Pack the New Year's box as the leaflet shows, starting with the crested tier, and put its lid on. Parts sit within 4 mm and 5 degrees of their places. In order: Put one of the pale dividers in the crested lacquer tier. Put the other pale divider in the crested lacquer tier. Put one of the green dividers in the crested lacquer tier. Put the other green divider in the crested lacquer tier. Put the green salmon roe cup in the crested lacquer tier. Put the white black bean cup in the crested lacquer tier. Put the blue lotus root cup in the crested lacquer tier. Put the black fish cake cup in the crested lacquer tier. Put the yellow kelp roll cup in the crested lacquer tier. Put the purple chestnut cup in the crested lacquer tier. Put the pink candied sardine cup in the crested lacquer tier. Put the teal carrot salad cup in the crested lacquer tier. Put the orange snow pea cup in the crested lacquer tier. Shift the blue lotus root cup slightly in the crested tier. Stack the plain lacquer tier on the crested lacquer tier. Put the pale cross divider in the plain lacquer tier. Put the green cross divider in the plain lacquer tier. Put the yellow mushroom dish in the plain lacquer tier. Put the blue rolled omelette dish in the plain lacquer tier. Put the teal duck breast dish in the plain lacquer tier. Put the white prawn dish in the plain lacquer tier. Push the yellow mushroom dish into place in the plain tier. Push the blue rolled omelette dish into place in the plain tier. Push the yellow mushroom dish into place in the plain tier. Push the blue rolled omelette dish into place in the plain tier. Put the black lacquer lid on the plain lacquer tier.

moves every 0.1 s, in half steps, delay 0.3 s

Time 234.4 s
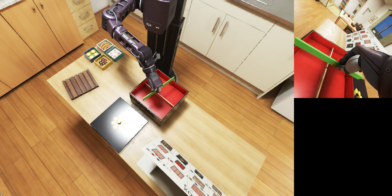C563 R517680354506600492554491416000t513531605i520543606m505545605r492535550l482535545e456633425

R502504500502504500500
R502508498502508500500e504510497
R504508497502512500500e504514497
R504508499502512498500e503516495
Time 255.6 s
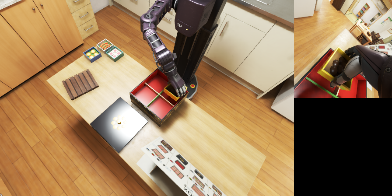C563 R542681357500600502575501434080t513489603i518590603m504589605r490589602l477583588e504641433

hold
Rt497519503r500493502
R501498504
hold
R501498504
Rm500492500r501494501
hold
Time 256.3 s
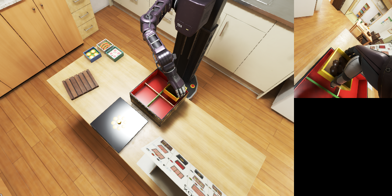C563 R542681357500600502575501434080t512489603i518590603m504589606r489588602l477583588e503641433

hold
R499512506499502504500
R496528511499504506500
R496536511499504504500
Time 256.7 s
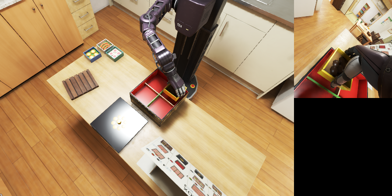C563 R542681357500600502575501434080t512489603i518590603m504589605r490588602l477583588e503641433

R499538506
R499534504
R497528505t499519503r500494502
R497524505
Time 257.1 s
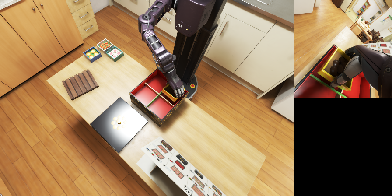C563 R541687359497600501574503432080t512489603i518590603m504589605r490588602l477583588e501644435

R501520504
R502512502
hold
hold
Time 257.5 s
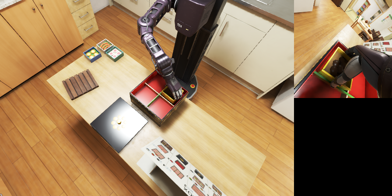C563 R540693360497600501574503432080t512489603i518590603m504589605r490589603l477583588e500648435

R502498502
hold
Rt500509503i500495502m500496501r500497501l500501500
Rt501500500i500499500m500500501r500500501l500501500
Rt500499500i500502499m500503500r500503499l500502499
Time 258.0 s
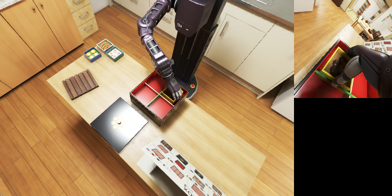C563 R540695360497600501574503432080t512489603i518590603m504589605r490589603l477583588e500648435

Rt500498499i500505497m500505498r500505497l500503498
Rt500498499i500505497m500505497r500505497
Rt500498499i500502498m500502498r500501499
R502498502497500496500t500498499i500498501l499508495
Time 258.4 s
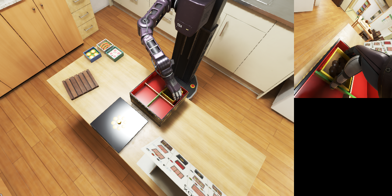C563 R540695360497600501574503432080t512486602i518591603m503590605r490590603l477584588e500648435

R500496500493500493500i500497502l499507496
R498490500487500486500i500497502m500501500l499507496
R498486498484500481500l500503498e471514520
R498486498481500479500l500501499
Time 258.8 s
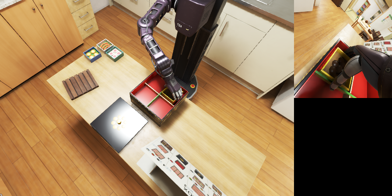C563 R540694360499600500574501432080t512484601i518593601m504592603r490592601l477588586e499649436

R498486498481500479500t500501500i500501500r500501500
R500488498484500481500t501502501i500501500l500499500
R504492497489500488500
R509496494494500493500t500502501
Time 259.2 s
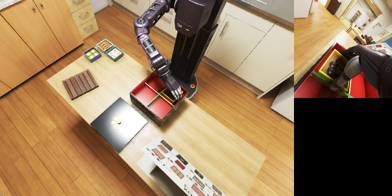C563 R540692359512599488573483433080t512483601i518591603m504593603r490592601l477591583e493653440

R513498491t500503501
R513500491
Rt500504501
hold
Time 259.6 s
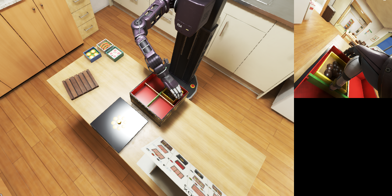C563 R541690357520596481571473435080t513484601i518592603m504593603r490593601l477591583e492656441

hold
hold
hold
hold
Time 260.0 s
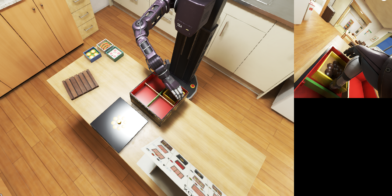C563 R542690356520596481571473435080t513487602i518592603m504593603r490593601l477591583e493656441

R499492504t500494497i500506496m500505497r500506496l500505497
R493480507
R493458507
R495440507500502500500t500498499i500502499
R477438519502510502500
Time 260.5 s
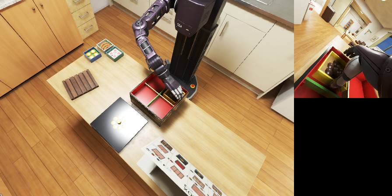C563 R541689357520596481571473435080t513485600i518594601m503595602r490596599l476594582e492655441

R452448532503520504500e451450541
R427472550503528504500e437456560
R414496561505530503500e434470575
R409508564505532503500e437480582
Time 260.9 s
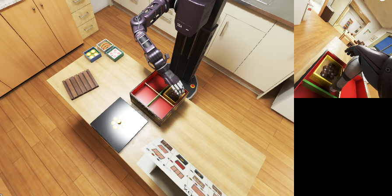C563 R537678360519596481567474431080t513481599i518598599m503598600r490599597l476596580e486646445

R409512564505532503500e446484583
R411512563505532503500e452486585
R411514563507532503500e461490579
R411514561507532503500e469492576
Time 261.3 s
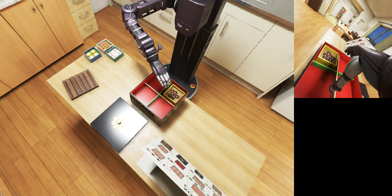C563 R518677372512597480551477417080t513481599i518598599m503598600r490599597l476595580e473641462

R409514562506532501500e473496577
R409512562506532501500e477500578
R411512561507532503500e483498575
R411514561507532503500e488498570
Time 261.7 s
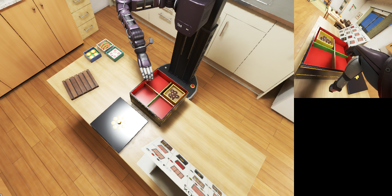C563 R498680385506598482530481407080t513481599i518598599m503598600r490599597l476595580e465640479

R411512561506532501500
R409512562506534501500
R409514562506534501500
R409514562506532501500
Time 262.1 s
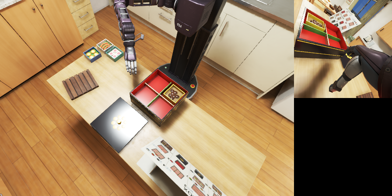C563 R479683397501599485508485401080t513481599i518598599m503598600r490599597l476595580e462640494

R409514562506532501500e502498549
R407512562506532499500
R409512562506534499500
R409512562506534499500
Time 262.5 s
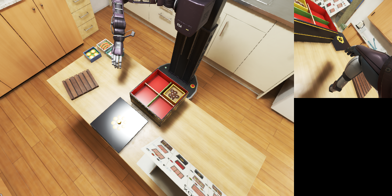C563 R459686410499599489484489402080t513481599i518598599m503598600r490599597l476595580e462641506

R409512562506532499500
R408512560506532499500
R408514560506532499500
R410516559506532499500e502502508
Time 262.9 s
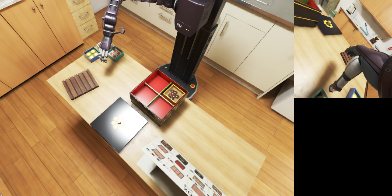C563 R439689423498600493461493408080t513481599i518598599m503598600r490599597l476595580e463642514

R414518559504530499500e501500504
R423524553504528499500
R434532544504524499500
R453536530504518499500
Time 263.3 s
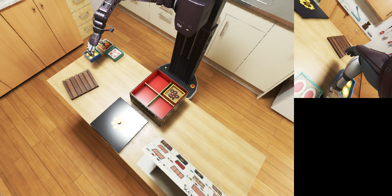C563 R419693436499600498441498419080t513481599i518598599m503598600r490599597l476595580e463643516

R475534517502510500500
R493522506
hold
hold
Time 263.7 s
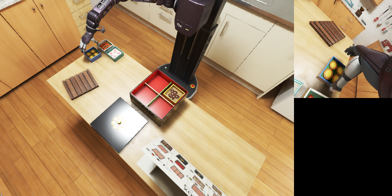C563 R406700444500600500429500429080t513481599i518598599m503598600r490599597l476595580e463646513

hold
hold
hold
hold
R504498499
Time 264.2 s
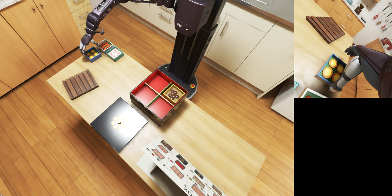C563 R406702444500600500429500430080t513481599i518598599m503598600r490599597l476595580e463646513

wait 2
R502498500
hold
R502504500
R501518504
R501530506498502500500
R501538506
R501538504
R502534502
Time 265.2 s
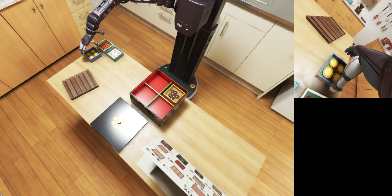C563 R406704445500600500429500430080t513481599i518598599m503598600r490599597l476595580e463648513

R502522500
hold
R502500500
hold
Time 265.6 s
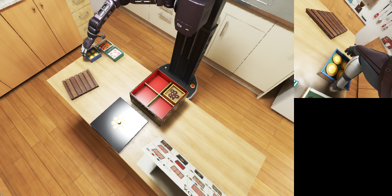C563 R405712446500600499428500431080t513481599i518598599m503598600r490599597l476595580e463651512

hold
Rt500506503i500495503m500495503r500495503l500496503
hold
Ri500494503m500495503r500495503l500496503
Rt500502501i500494503m500495503r500495503l500496503
Rm500495502r500495502l500495504
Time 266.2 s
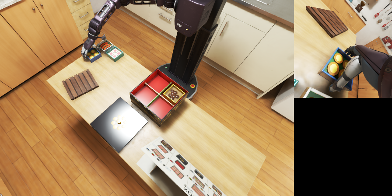C563 R405713446500600499428500430080t513484600i518596601m503596602r490597598l477593582e463651512

Rt500502501i500498501m500495501r500495502l500495503
Rt500503501i500501499m500495500r500495501l500496502
Rt500499499m500495500r500494500
Rt500504501i500497501m500499500r500496500l500498501
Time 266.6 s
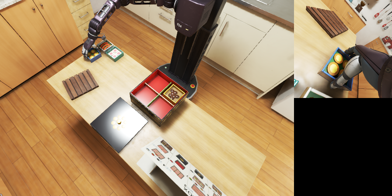C563 R405713445500600499428500430080t513487602i518591603m504590605r490590602l476588586e463651512

Rt500513503i500493503m500497501r500498500
Rt499522504i499489504m500496501r500497501
Rt499522504i499490503m500494501
R502494500i500488503
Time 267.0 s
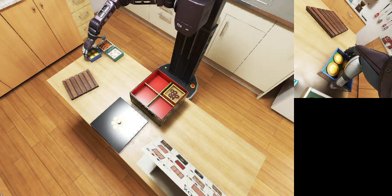C563 R405713445500600499428500430080t513486601i518590603m503587605r490586602l477584587e463651512

R502484500m500493501
R502480500
hold
hold
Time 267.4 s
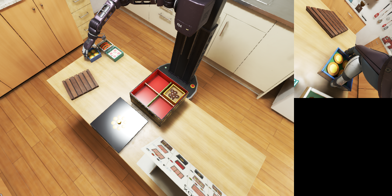C563 R405712446500600499428500430080t513489602i518589604m503588605r489588602l477584588e463650513

R502496500
hold
R504494499
R504488501e500486502
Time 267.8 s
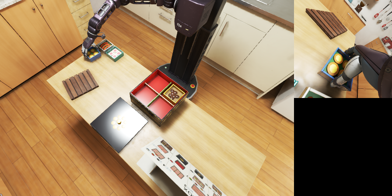C563 R405710445500600499428500430080t513489603i518590604m503588605r489588602l477584588e463650513

R504478501e500474500
R502464500t498519502i499488503r501494501e500464498
R504452499e500458500
R504440499e500452502
R504440501t497517502i500487504m501490501e501450504
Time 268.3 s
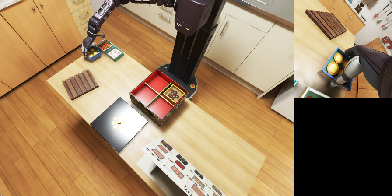C563 R405707446500600499428500430080t513490603i518590604m503589605r489588602l477584588e463645513

R502444502e500450502
R502452502e500454500
R502452500e500454500
R504460499e500462500
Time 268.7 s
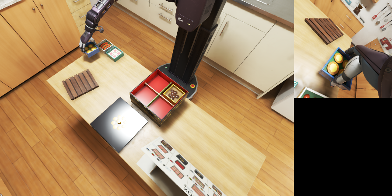C563 R405696445500600499428500430080t513490603i518592603m503589605r489589601l477584588e463635513

R504464499t496517502i499485504r501493502e500468500
R502460502e500464500
R502454502e500458500
R504450499e500454500
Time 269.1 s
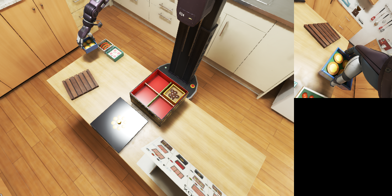C563 R405687445500600499428500430080t513490603i518592603m503589605r490589601l477584588e463627513

R504456499e500456498
R504468499e499460496
R502482502
hold
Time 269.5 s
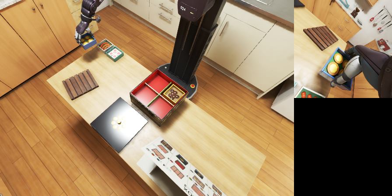C563 R405678445500600499428500430080t512490603i518591603m504589605r490589602l477584588e463617513

hold
hold
hold
R520496486
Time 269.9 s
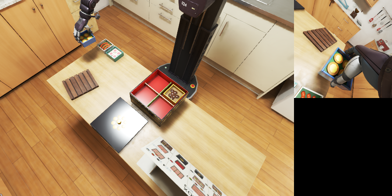C563 R405676446500600499428500430080t512490603i518591603m504589605r490589602l477584588e463615513

R537496470
R555494450500498500500t497516503i500486504m500491501
R569494437
R579494427
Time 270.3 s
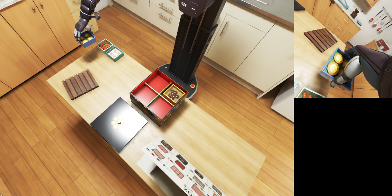C563 R408676443500600499428500430080t512490603i518591603m504589605r490589602l477584588e463614512

R582494424500498500500t499519503i499489503m500493500r500496501
R584494421e497496458
R586494421500498498500t501519503m500495500e498498449
R584494421e500498443
